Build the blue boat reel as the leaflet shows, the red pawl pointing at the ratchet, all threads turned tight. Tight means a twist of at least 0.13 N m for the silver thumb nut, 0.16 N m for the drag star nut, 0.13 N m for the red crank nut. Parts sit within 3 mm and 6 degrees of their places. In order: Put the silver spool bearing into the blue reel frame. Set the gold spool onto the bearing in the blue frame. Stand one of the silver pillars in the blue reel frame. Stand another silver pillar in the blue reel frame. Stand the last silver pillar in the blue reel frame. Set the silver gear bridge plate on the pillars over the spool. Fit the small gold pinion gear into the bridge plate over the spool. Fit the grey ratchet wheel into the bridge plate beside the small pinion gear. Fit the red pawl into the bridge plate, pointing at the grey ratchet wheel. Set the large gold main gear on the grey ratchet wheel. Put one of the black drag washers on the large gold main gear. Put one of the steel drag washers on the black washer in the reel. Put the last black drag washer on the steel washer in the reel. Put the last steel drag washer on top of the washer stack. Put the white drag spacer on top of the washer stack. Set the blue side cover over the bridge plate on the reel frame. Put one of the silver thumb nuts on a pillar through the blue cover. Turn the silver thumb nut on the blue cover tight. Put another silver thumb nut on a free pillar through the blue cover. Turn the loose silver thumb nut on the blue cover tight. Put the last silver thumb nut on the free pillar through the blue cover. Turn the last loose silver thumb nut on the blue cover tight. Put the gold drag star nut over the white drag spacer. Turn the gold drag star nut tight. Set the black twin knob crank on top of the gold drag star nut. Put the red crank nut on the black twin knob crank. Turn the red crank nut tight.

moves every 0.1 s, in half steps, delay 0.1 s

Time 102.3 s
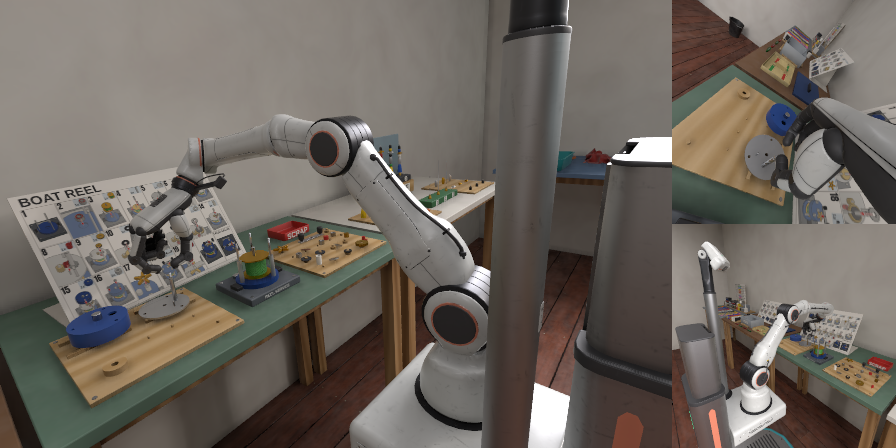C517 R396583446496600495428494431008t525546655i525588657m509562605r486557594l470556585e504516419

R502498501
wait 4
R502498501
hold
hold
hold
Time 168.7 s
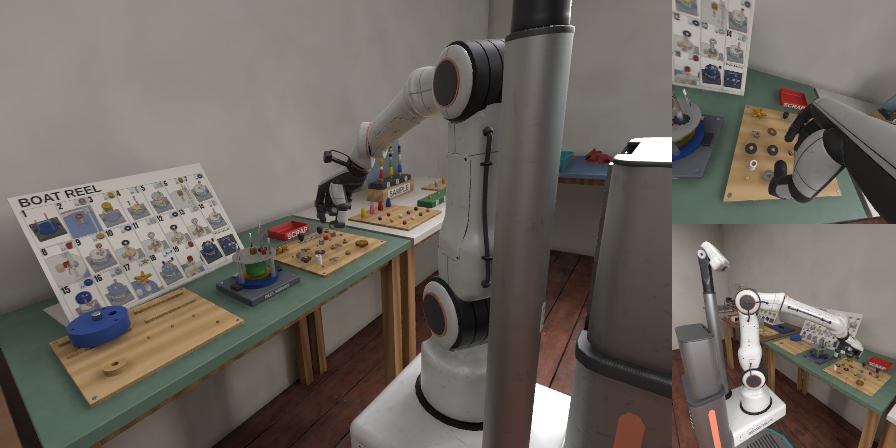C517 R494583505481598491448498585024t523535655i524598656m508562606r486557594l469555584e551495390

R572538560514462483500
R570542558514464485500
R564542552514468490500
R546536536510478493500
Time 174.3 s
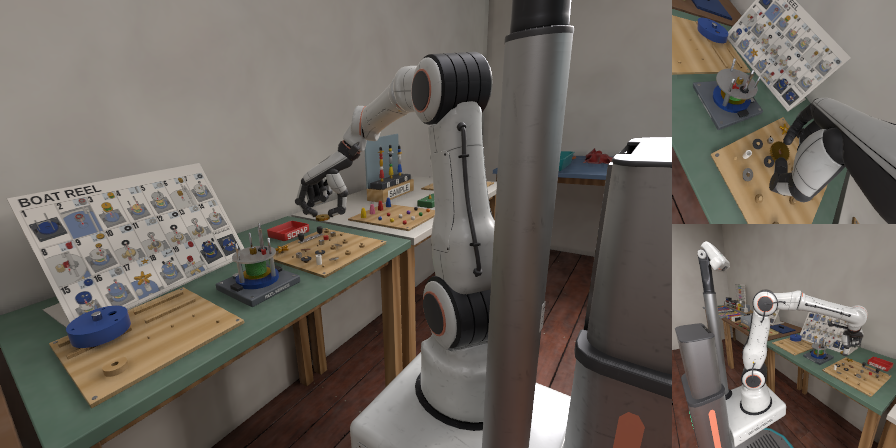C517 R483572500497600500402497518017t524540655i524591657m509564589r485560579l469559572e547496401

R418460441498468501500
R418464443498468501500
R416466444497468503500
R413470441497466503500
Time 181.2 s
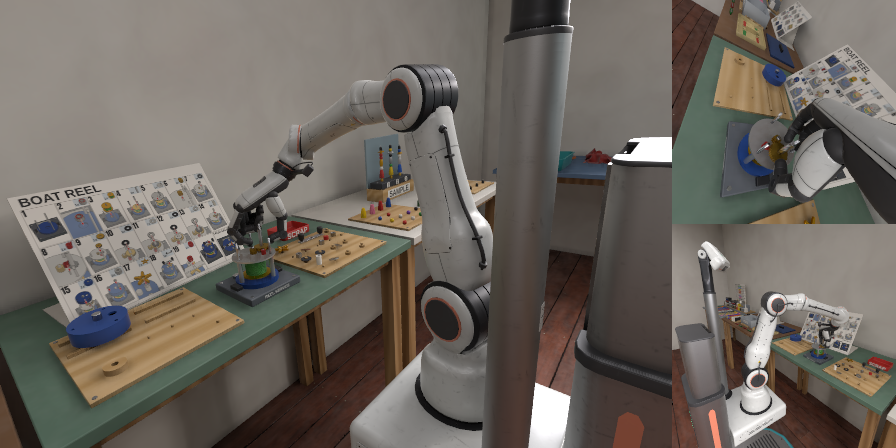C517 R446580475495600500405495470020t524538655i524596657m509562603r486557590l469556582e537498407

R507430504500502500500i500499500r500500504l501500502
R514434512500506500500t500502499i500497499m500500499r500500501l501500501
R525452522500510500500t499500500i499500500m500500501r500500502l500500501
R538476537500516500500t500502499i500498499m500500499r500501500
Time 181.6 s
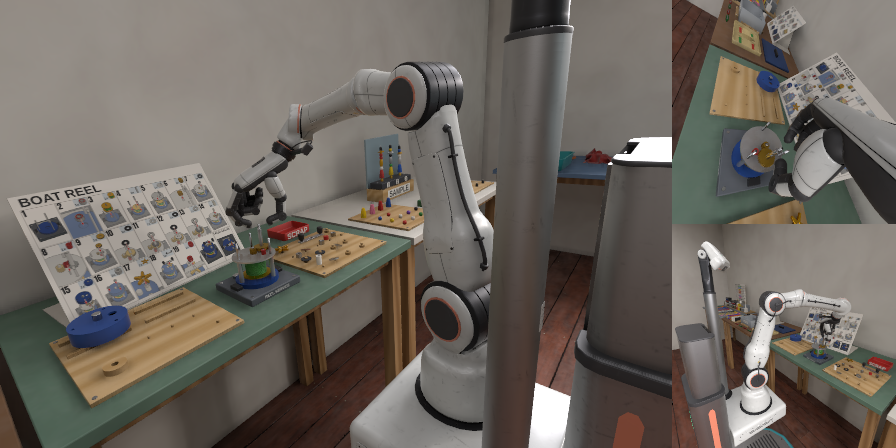C517 R448566477495600500404495473018t524539654i524594656m509562605r486557593l470555584e539497405

R550502548498524501500t500499500i500500501m500500501r500500501
R559528557498528499500t500502500i500497500m500500499r500500499l501500499
R565546562499530498500t500500501i500500501m500500501r500500501l501500500
R565556564500530500500
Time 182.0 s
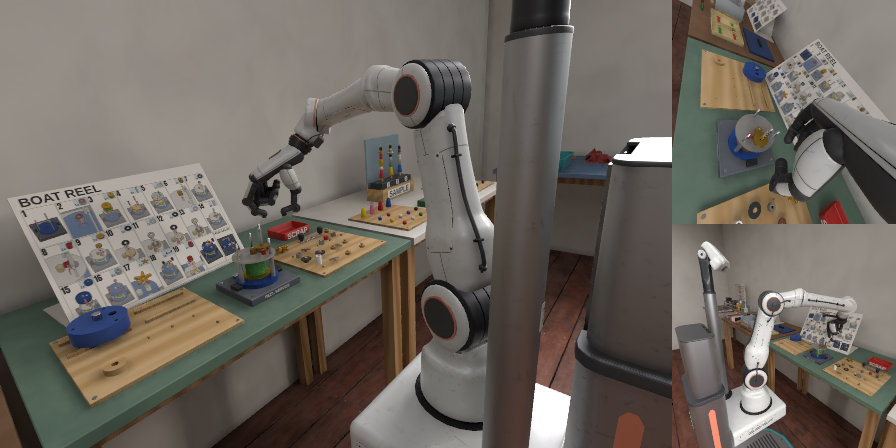C517 R459569488495600500401495491017t524539654i524593657m509562605r486557593l470556584e542497405

R563564563500530500500i500501500r500500501
R559568557501528498500
R556572554501526498500
R555574552502524499500
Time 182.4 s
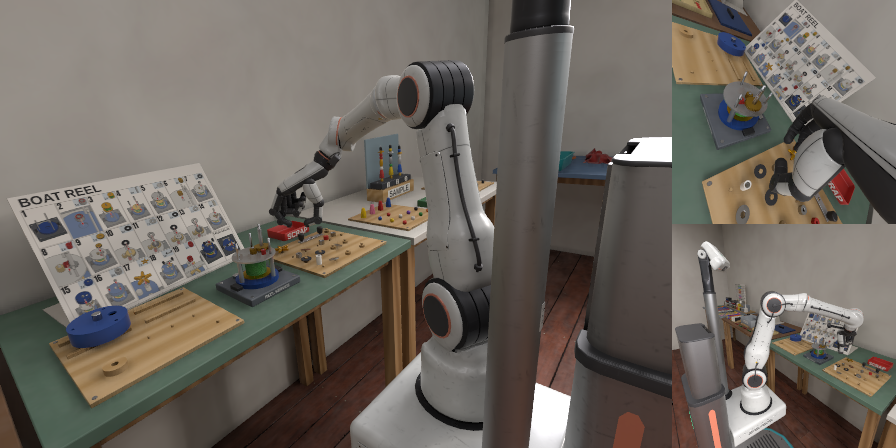C517 R472583502496600499401496513017t524539655i524594657m509562605r486557594l470556585e543498409

R547568546502522499500
R535556533502516499500
R520538519502510499500
R508516506
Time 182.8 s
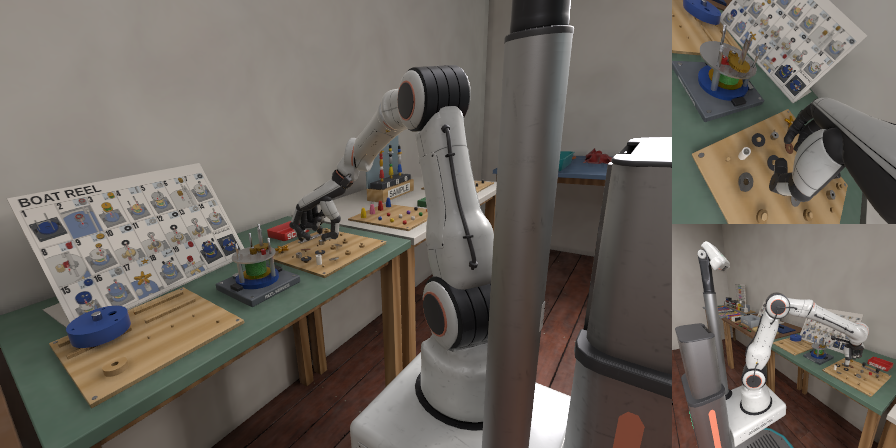C517 R481597511495600499404495527018t524539655i524594657m509562606r486557594l470556585e544499414

R502504499
hold
hold
hold
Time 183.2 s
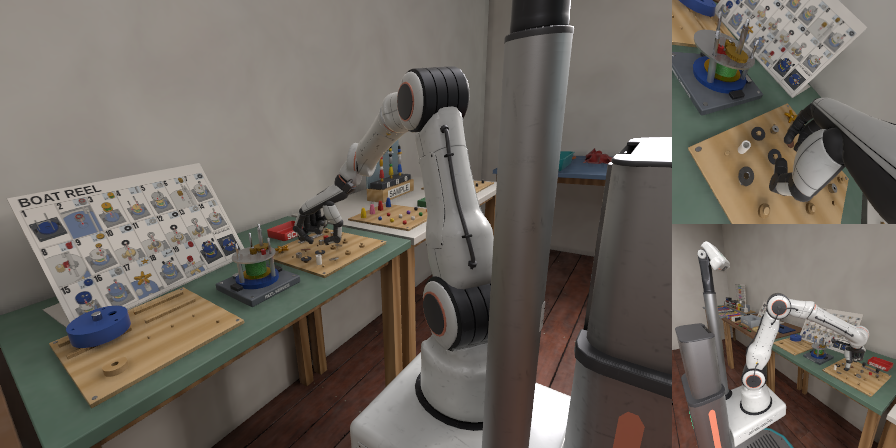C517 R482598511495600500404496528018t524539655i524594657m509562606r486557594l470556585e544499414

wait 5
R499498498
hold
hold
R502514499
R502530499
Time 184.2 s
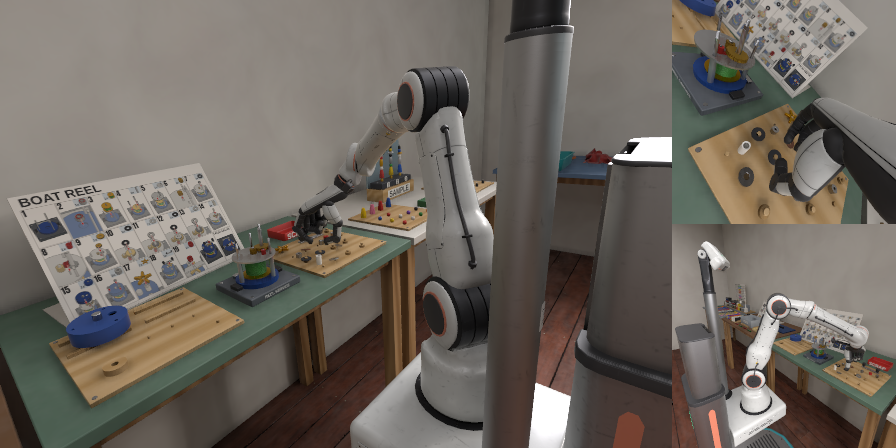C517 R482599511496600500404496528018t524539655i524594657m509562605r486557594l470556585e544499414

R502536499500502500500
R502528499
R501516498
hold
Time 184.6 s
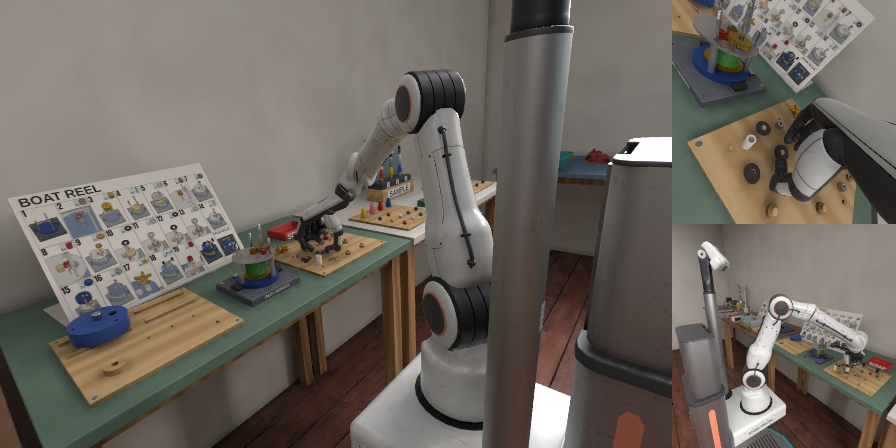C517 R482606511496600500404496529018t524539655i524594657m509562606r486557594l470556585e543500416

hold
Rt500503500i500497500
Rt500505500i500495500
R499498498i500495500
Ri501495500
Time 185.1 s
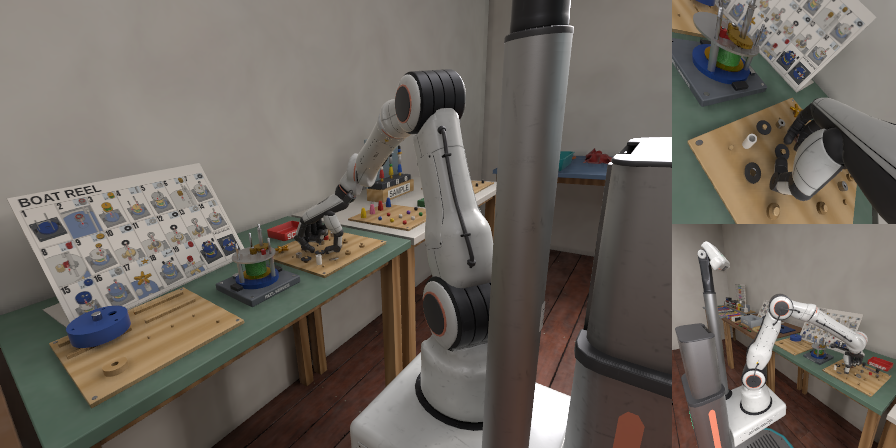C517 R482605511496600500404496529013t524543655i524591657m509562605r486557594l470556585e543500416

Rt501497500i501495500
Rt500499499i500499499
Rt501502498i500498498m500500497r500500497l500500498
Ri500498498m500499495r500500496l501500496
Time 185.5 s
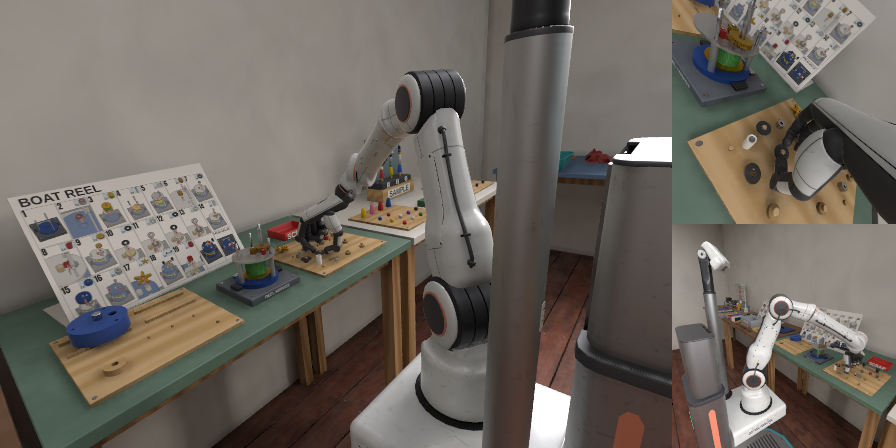C517 R482605511496600500404496529012t524541655i525587656m509562605r486557594l470556585e543500416

Rt501504499i501496499r500500496
Rm500500495r500500496l501501496
Rm500500495r500500496l500501496
Rt500504499m500500496r500501496
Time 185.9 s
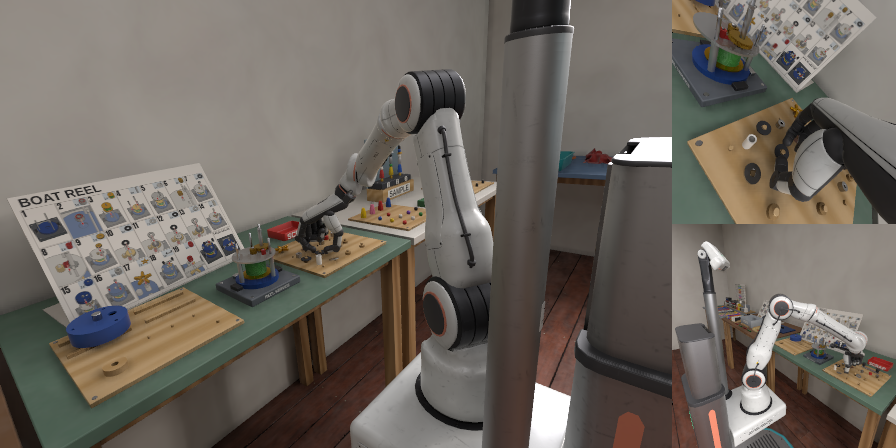C517 R482605511496600500404496529011t525542654i525587656m509561599r486557588l470556579e543500416

Rm500500496r500501496l500501497
R502496499m500501496r500501497l500501497
R502484499
R499468498m500502498r499502498l500501498
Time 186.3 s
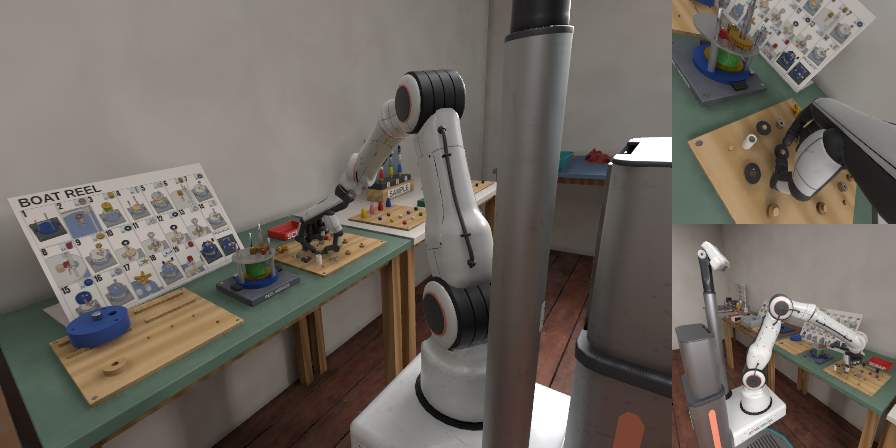C517 R482605511496600500404496529011t525543654i525587657m509562593r486558584l470558575e543500416

R490446488500510500500
R480432477500520500500
R473430466500530500500
R465434460500540500500
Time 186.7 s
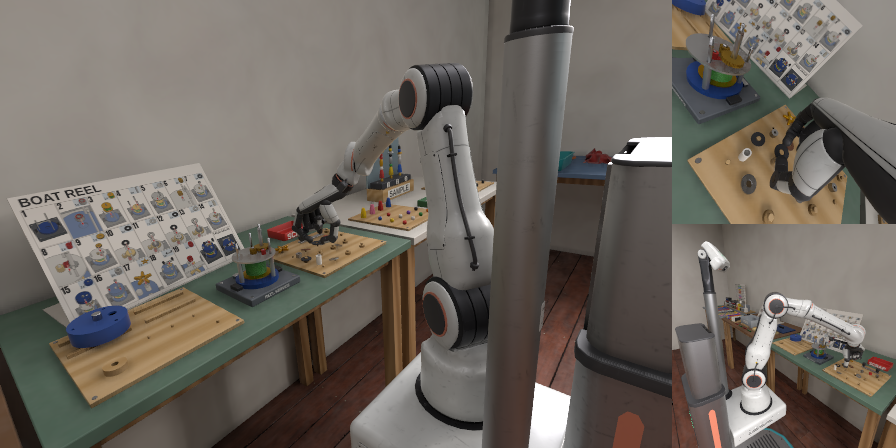C517 R479593508496600500408496538012t525543654i525587657m509564592r486559582l469559574e545497405

R462438457500542500500
R465448460500538500500
R468456462498536501500
R468460464498536501500
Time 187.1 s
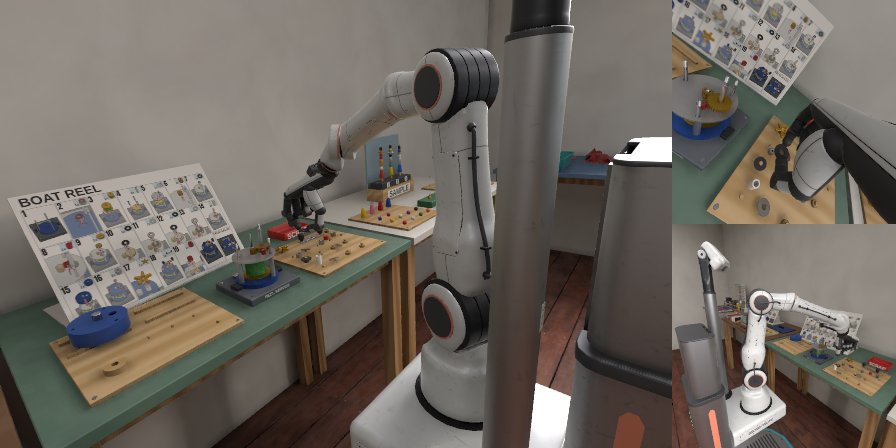C517 R471581500496600501423496564012t525543654i525587657m509564592r486559582l469559574e549495391

R468460464500536500500
R468462464500534500500
R468466464498534501500
R469466466498536501500
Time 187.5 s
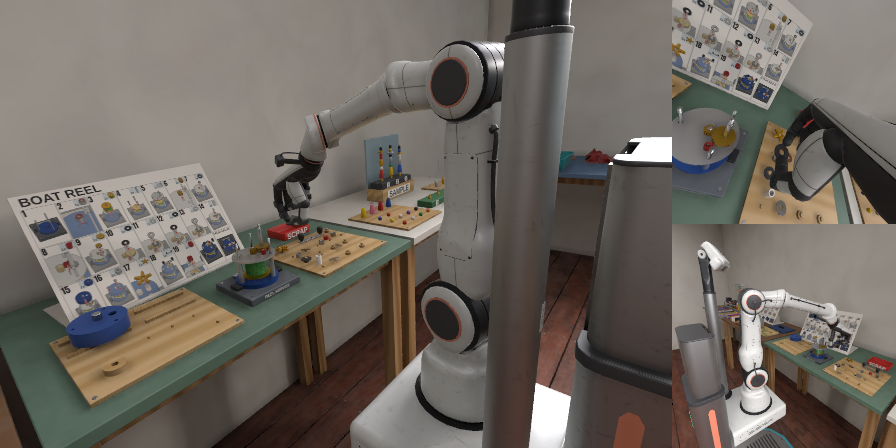C517 R464573492496600501443497582012t525543654i525587657m509564592r486559582l469559574e552495385

R465466460500540500500
R462466457500544500500
R459466456500546500500
R457476454498546501500
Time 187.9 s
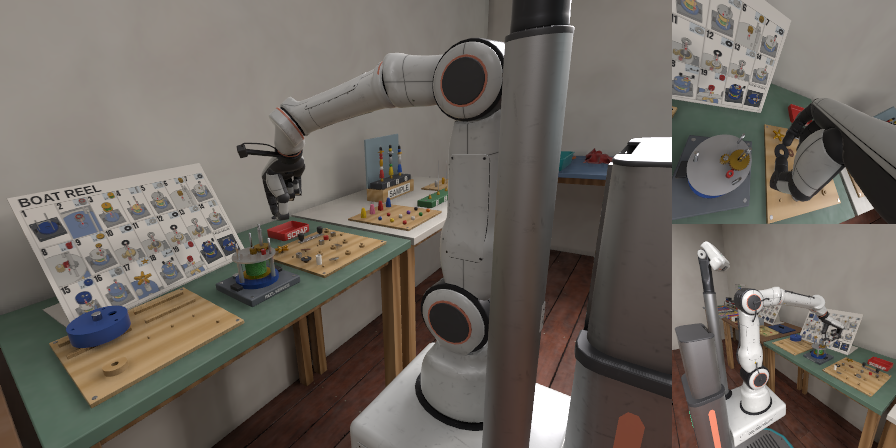C517 R456566483496600503472496596012t525543654i525587657m509564592r486559582l469559574e552495386

R457486454498546501500
R469504466500536500500
R483520480499520498500
R495522491498508499500
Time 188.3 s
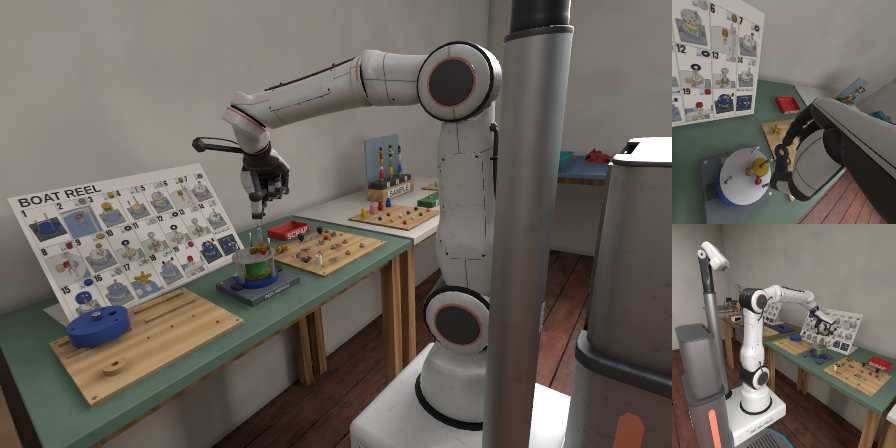C517 R449564475496600505501495600012t525543654i525587657m509564592r486559582l469559574e546495389

R499510498
hold
hold
R502500499498500501500
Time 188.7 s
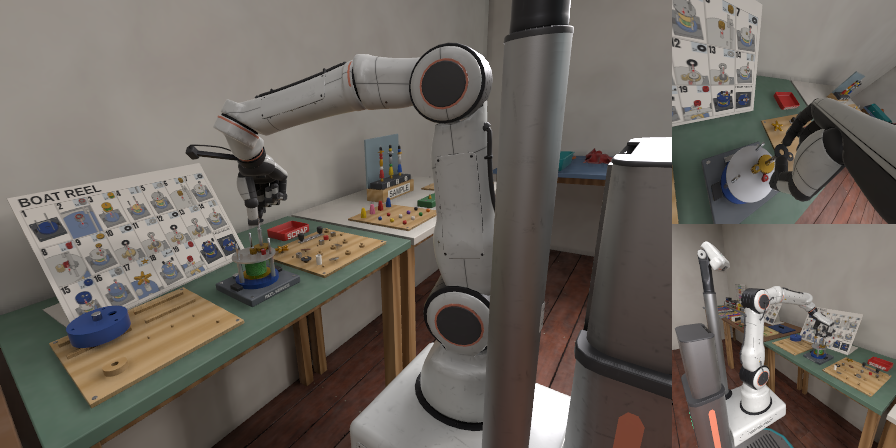C517 R448566475497600504503496600012t525543654i525587657m509564592r486559582l469559574e545495390

hold
hold
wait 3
R504500501
hold
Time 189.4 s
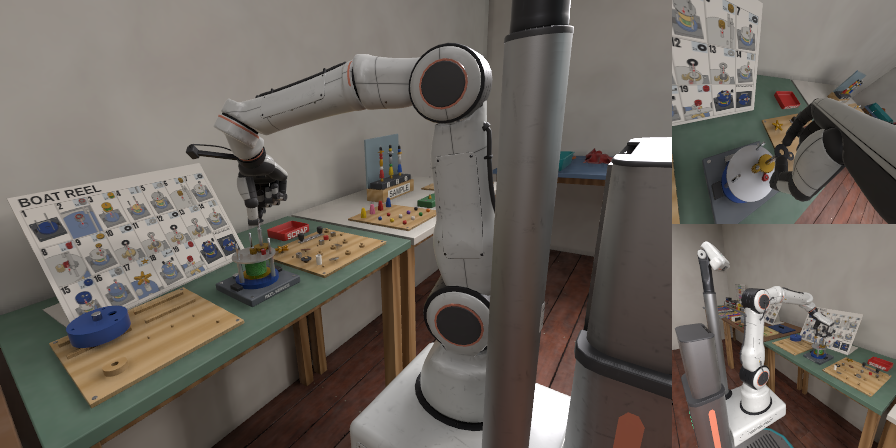C517 R448566475497600504503496600012t525543654i525587657m509564592r486559582l469559574e545495390

R502498501
hold
hold
R502500499
R502504499504500499500
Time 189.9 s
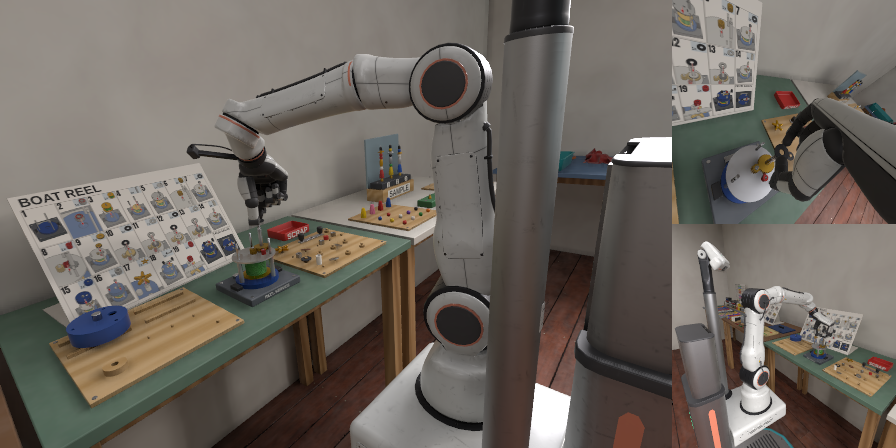C517 R448566475497600504503496600012t525543654i525587657m509564592r486559582l469559574e545495390

R504508499506500498500
R502510499
R502510499
R502512499
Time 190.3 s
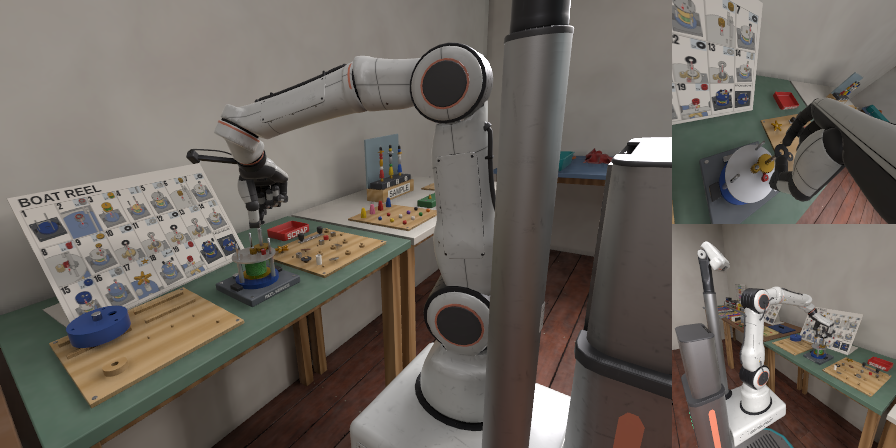C517 R448568475498600506503494600012t525543654i525587657m509564592r486559582l469559574e545495390

R502512499
R502510499
R502510499
R502510499
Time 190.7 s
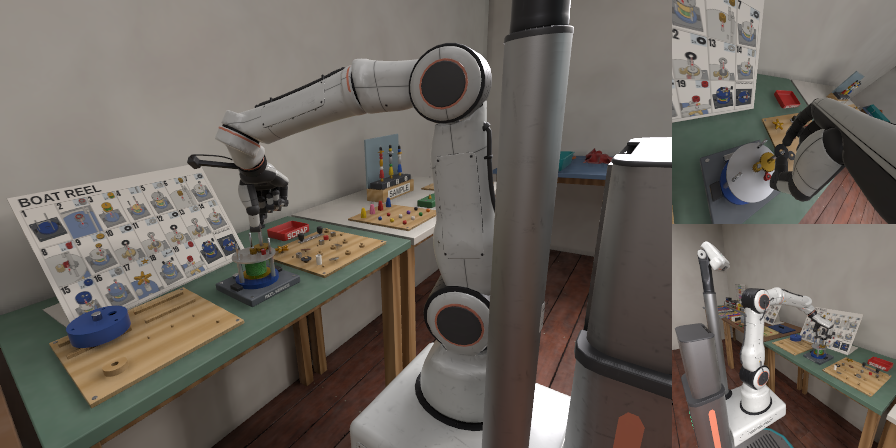C517 R448571475498600506503494600012t525543654i525587657m509564592r486559582l469559574e545495390

R502510499
R502510499
R502510499
R502510499
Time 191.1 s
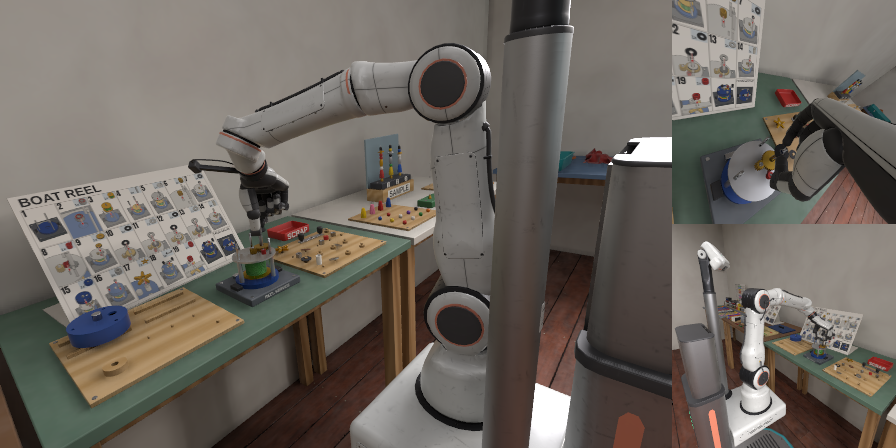C517 R449574475498600506503494600012t525543654i525587657m509564592r486559582l469559574e544495390

R500510500
R501510502
R502510501
R502510499
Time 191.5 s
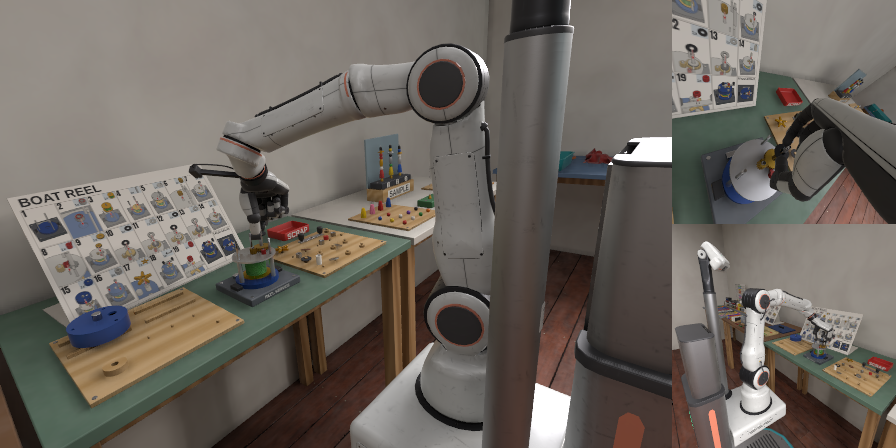C517 R448576475498600506503494600012t525542654i525587657m509564592r486559582l469559574e544495390

R502510499
R502510499
R502510499
R502510499
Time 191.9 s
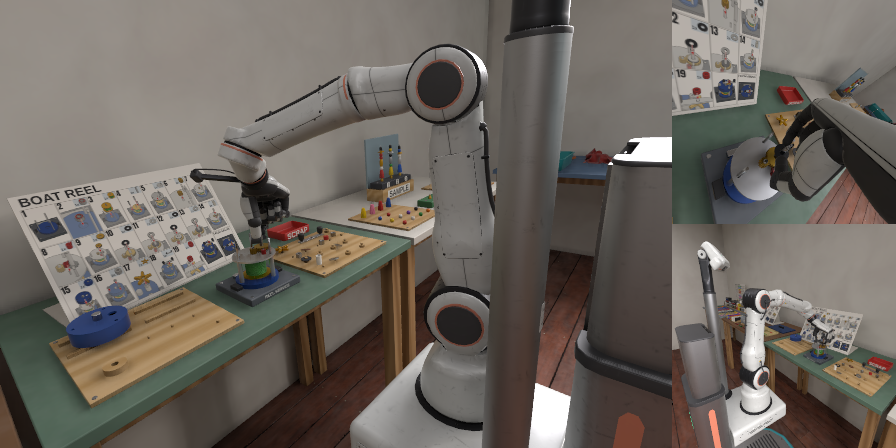C517 R448578475498600506503494600012t525542654i525587657m509564592r486559582l469559574e543495390

R502510499
R502510499
R502510499
R502510499
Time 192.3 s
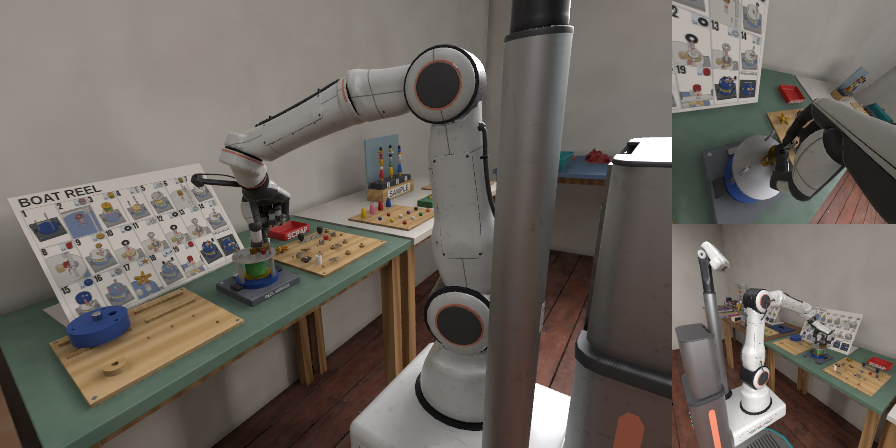C517 R448581475498600506503494600012t525542654i525587657m509564592r486559582l469559574e543495391

R502508501
R502504501
R502500499
hold
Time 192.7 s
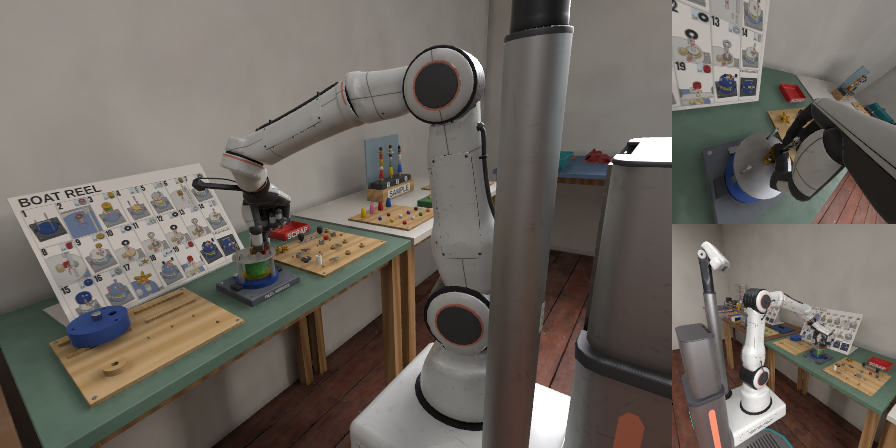C517 R449583475498600506503494600012t525542654i525587657m509564592r486559582l469559574e543495391

hold
Rt500502500i500497499r500501499
Rt500501500i500499500r500500499
Rt500499500i500501500r500499500
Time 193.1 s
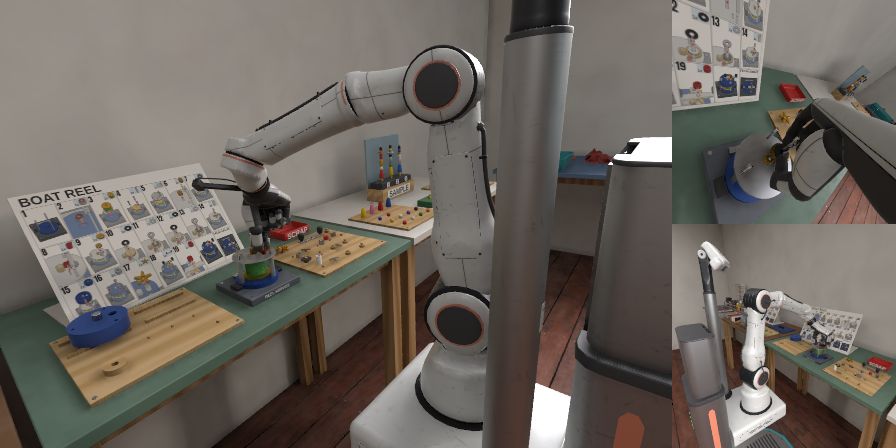C517 R448583475498600506503494600012t525542655i525587657m509564592r486560582l469559574e543495391

Rt500498500i500502500r500500501
Rt500497500i500503500
hold
hold
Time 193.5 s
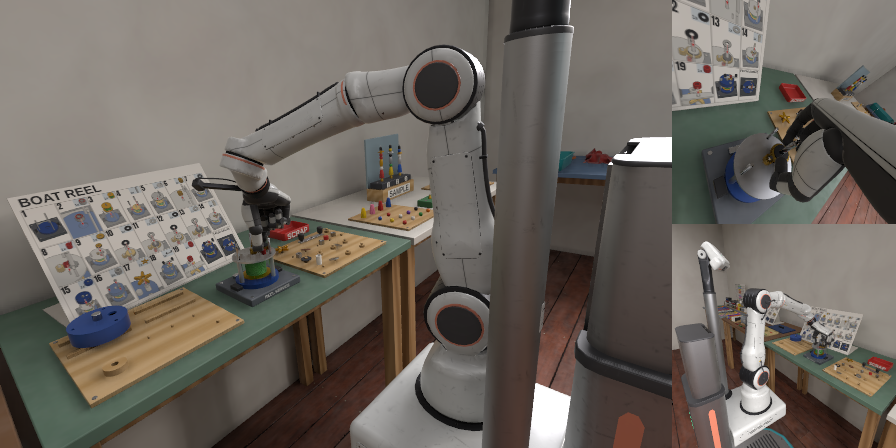C517 R448583475498600506503494600016t524540655i525590657m509564592r486559583l469559574e543495391

Rt500499500
R502494499t500499500
R502482499
R500464500t500501500i500501500m500499503r500499502l500499502
R500446500t500502500m500499507r500498506l501497504
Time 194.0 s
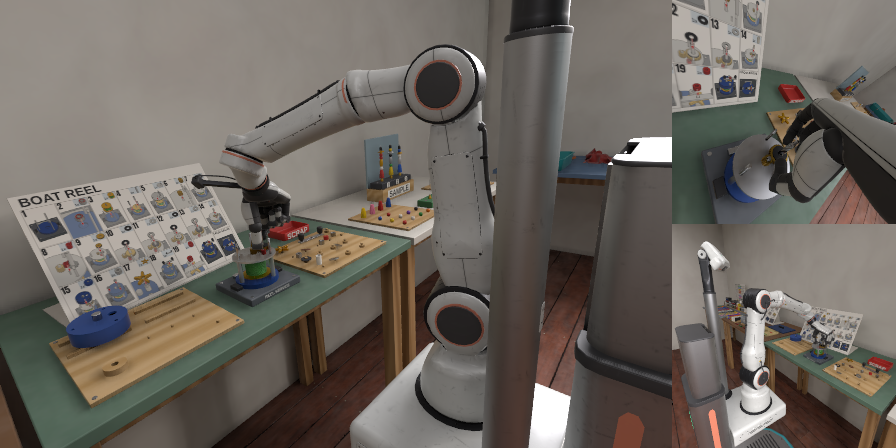C517 R448579475498600506503494600017t524539655i525590657m509563593r486559583l469558574e543495390

R502438501t500501500i499503500m500500508r500499506l501496505
R508442506499498498500m500500508r500499506l501497504
R515456514499496498500m499499506r500500505l501500502
R528474529500492500500r500500503l501500503
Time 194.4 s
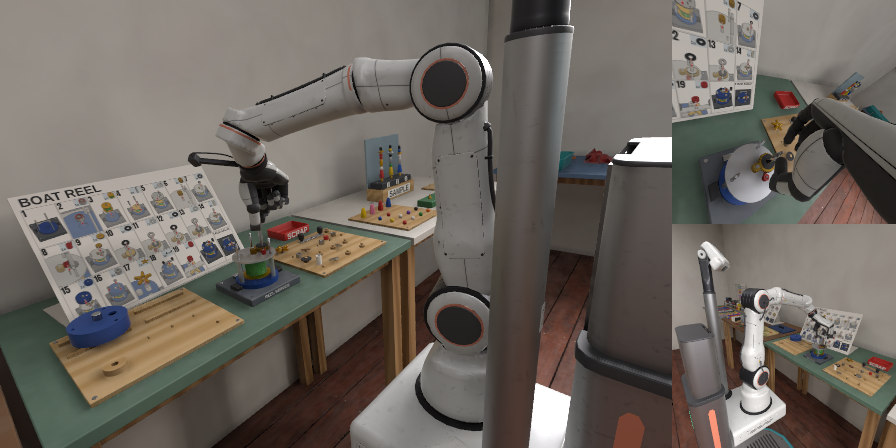C517 R450567476498600506501494600016t525540655i524593657m509562603r486557591l470554580e546495389

R543490546500486500500m500500502r500500503
R558510562498482501500l500500502
R567522570500482500500m500500501l500501502
R569534571500480500500
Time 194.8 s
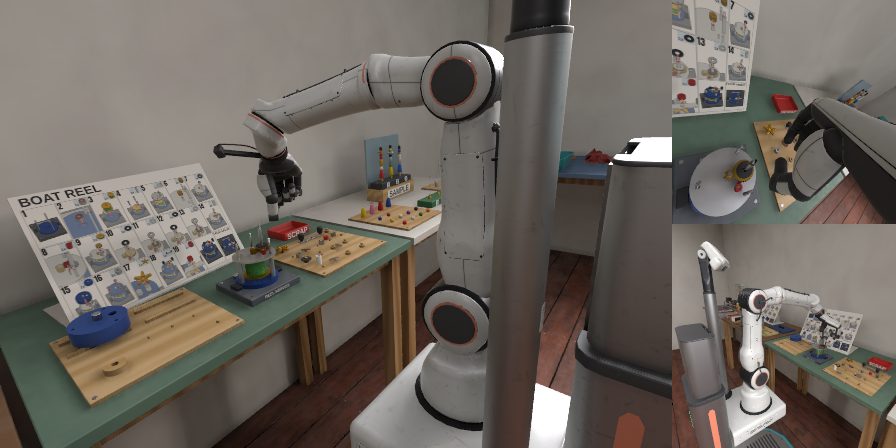C517 R461569488498600504489495599017t524540655i524594657m509562605r486557594l470555583e550495387

R567540570500480500500l500501502
R565542568502482499500
R565546568502482499500
R564548566502482499500
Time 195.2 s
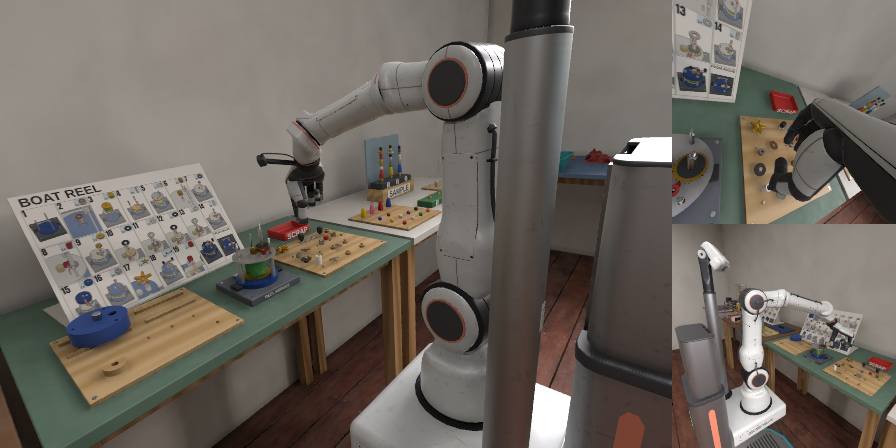C517 R474578503498600503474497596017t524540655i524594657m509562605r486557594l469556585e549495389

R564552566502482499500
R563552564502482499500
R563556564502482499500
R558556562502484499500
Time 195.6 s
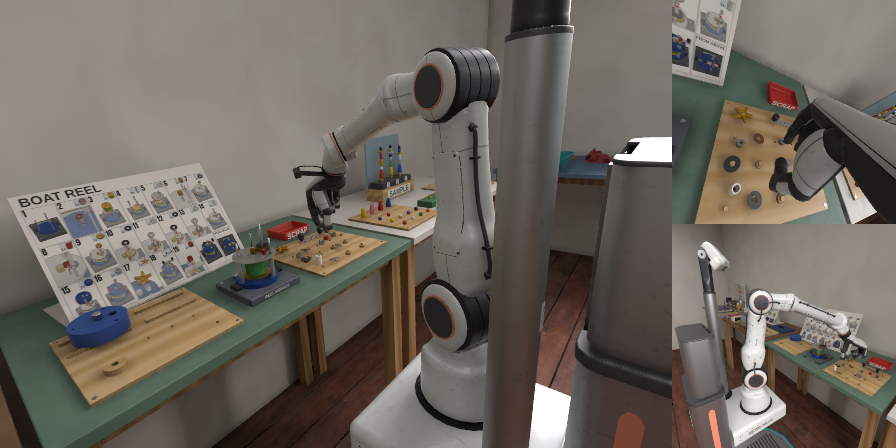C517 R488589517498600502460497592016t524540655i524594657m509562605r486557594l469556585e547495397

R552556553502486499500
R539548538502490499500
R523532522502494501500
R509516508
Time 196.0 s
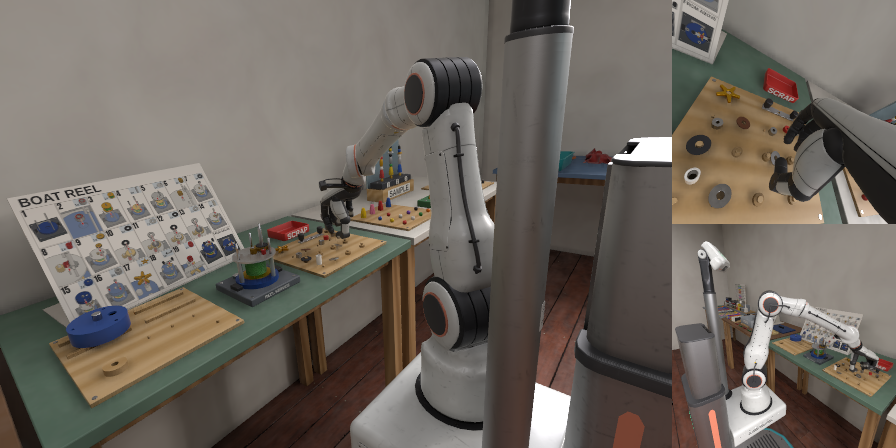C517 R496599526497600502452497588016t524540655i524594657m509562605r486557594l469556585e545497406

R502504499
hold
hold
hold
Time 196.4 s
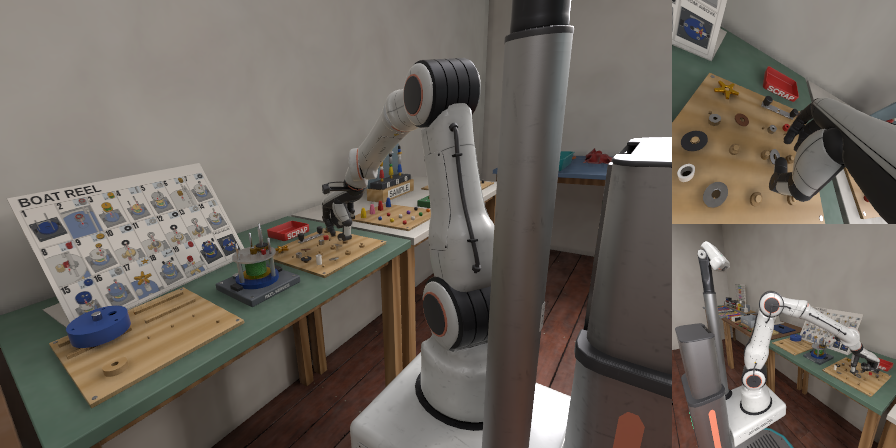C517 R496600526497600503452496588016t524540655i524594657m509562605r486557594l469556585e545497406

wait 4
R499498498
hold
hold
R501518498
R501536498
R501538498
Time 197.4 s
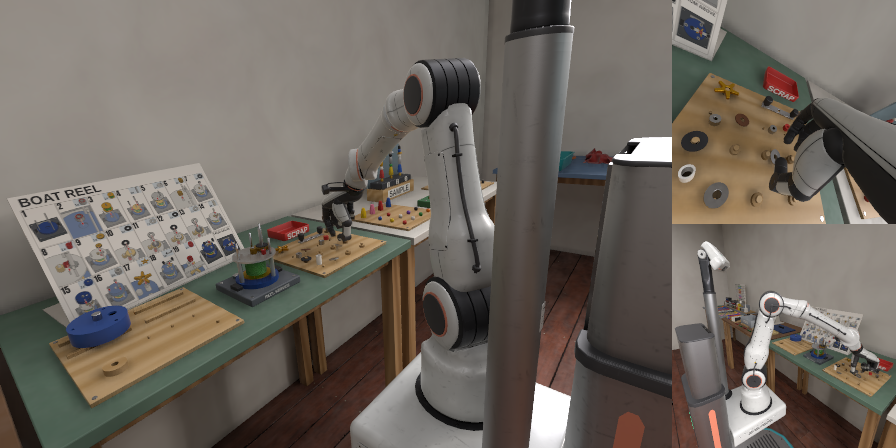C517 R496602526497600503452496588016t524540655i524594657m509562605r486557594l469556585e545497408

R502526499
R501512498
hold
R501500498499500498500
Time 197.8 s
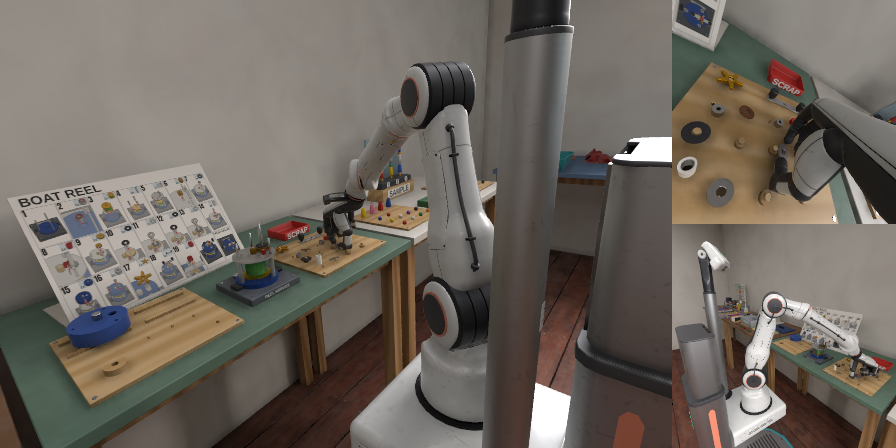C517 R496607526497600503452496588016t524540654i524594657m509562605r486557594l469556585e545498409

hold
R500500500i500499499
Rt500502500i500497499
Rt500504500i501495500
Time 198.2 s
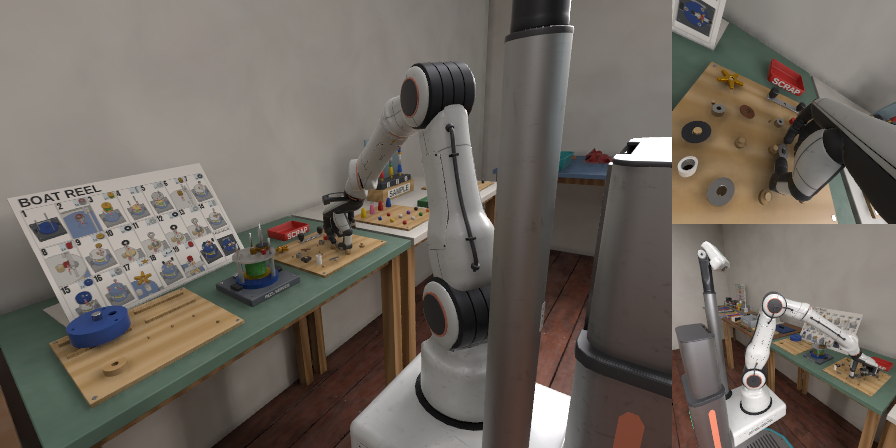C517 R496607526498600503452497588016t524540654i524593656m509562605r486557594l469556585e544498409

hold
Rt500503500i500495500
Rt500498500i499500500
Rt500500499i500498499m500500499r500500498l501500499
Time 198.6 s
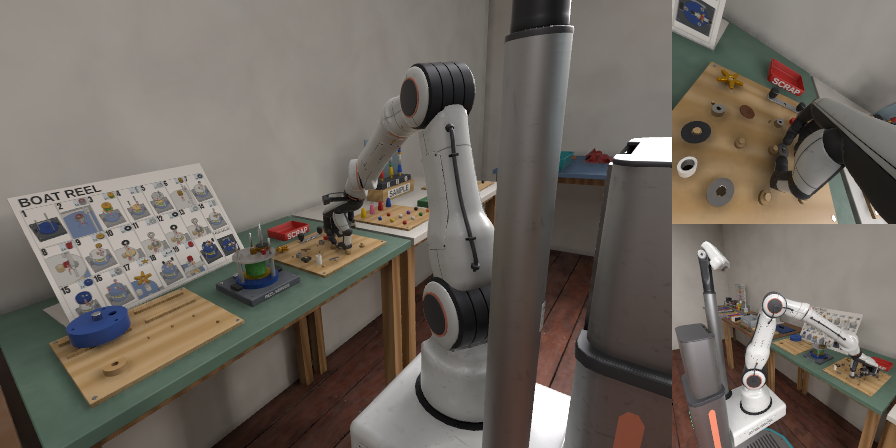C517 R496607526498600503452497588010t524544654i525589657m509562605r486557594l469556585e544498409

R501502498t500501499i500497499m500500495r500500496l501501496
Rr500500496
Rt500503500i500496499m500500495r500500496l501501496
Rm500500496r500500496l500501497
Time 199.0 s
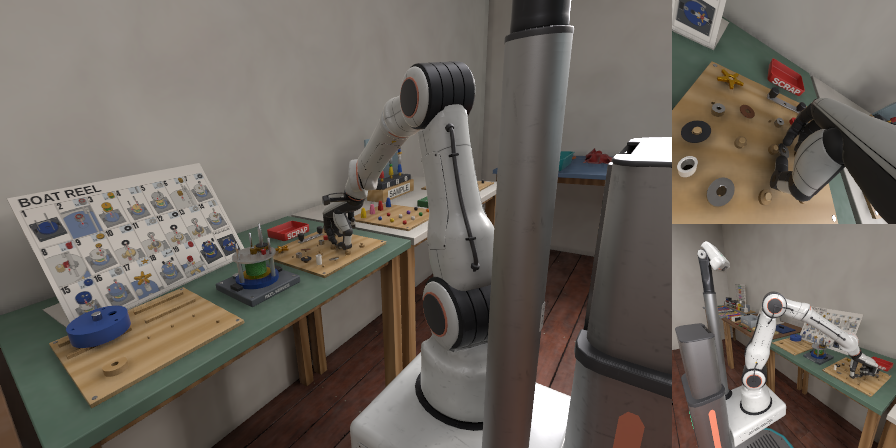C517 R496607526498600503452497588010t524543654i525588656m509562600r486557590l470557581e544498409

Rm500500496r500500496l500501497
Ri501496499m500500496r500501496l500501497
Rm500500496r500501496l500501497
Rm500501497l500501497
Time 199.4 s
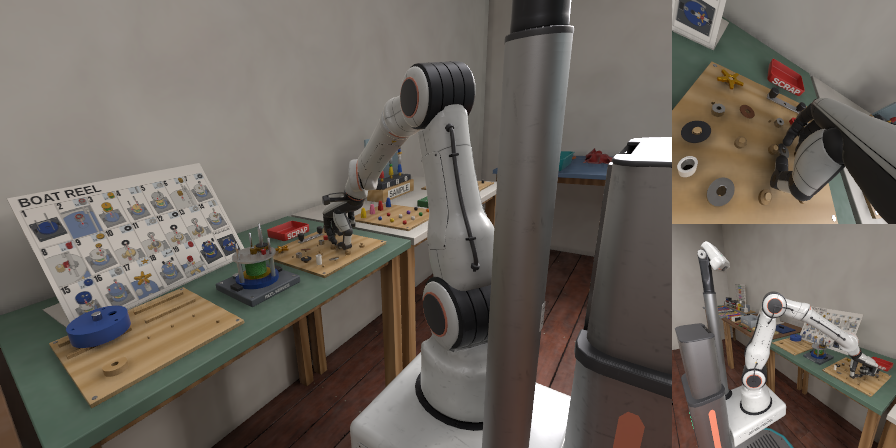C517 R496607526498600503452497588010t524544654i525587656m509562595r486558585l470558577e544498409

Rm500501497r499502498
hold
hold
R502492499
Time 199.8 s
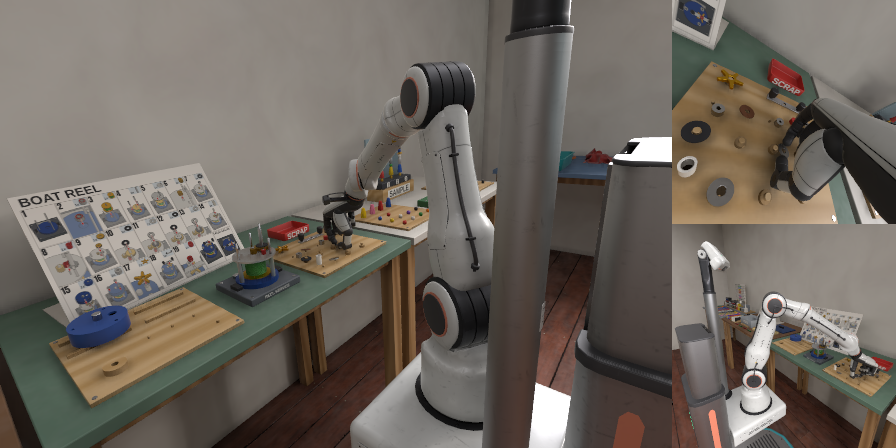C517 R496607526498600503452497588010t524544654i525587656m509563591r486559582l469559575e544498409

R504486499
R510480497
R515478495
R511484497t500504499i500496498m500501500r500501499
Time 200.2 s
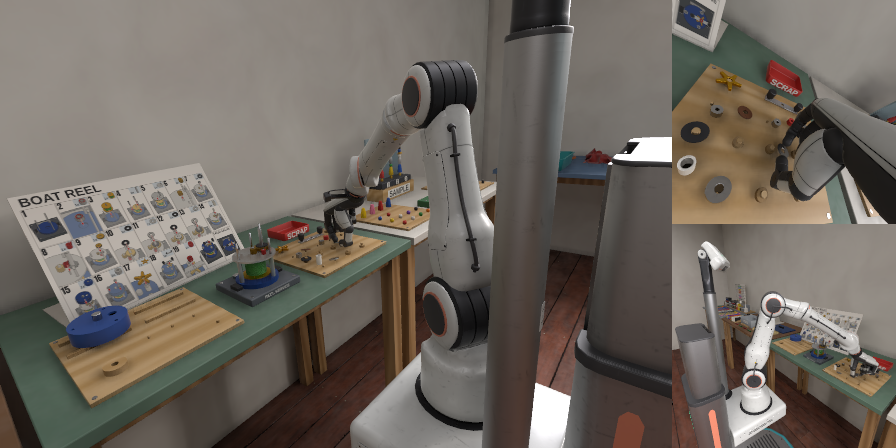C517 R498604526498600503452497588010t524544654i525587657m509563591r486560582l469559575e545497407

hold
hold
Rt501502500i501497499m500499502r500500501l501499501
Rm500499503r500499502l501499502
Rm500499504r500499503
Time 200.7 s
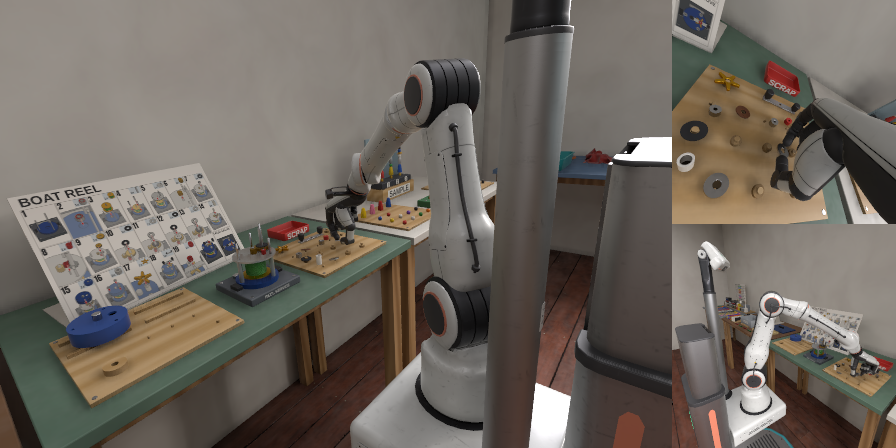C517 R498603526498600503452497588010t524544654i525587657m509563593r486560582l469558575e546497407

Ri500497499l500499502
hold
hold
R506502498500486500500
